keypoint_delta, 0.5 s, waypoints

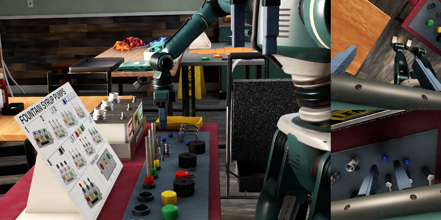R -21 436 1659, -1 100 0, 8 0 100, 31. L 141 89 843, 0 100 0, -26 0 96, 110. Base. Camera 499, -1 23 97, 100 3 0

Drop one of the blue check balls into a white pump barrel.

R500539497502501500503501500 L500500500 B500500500
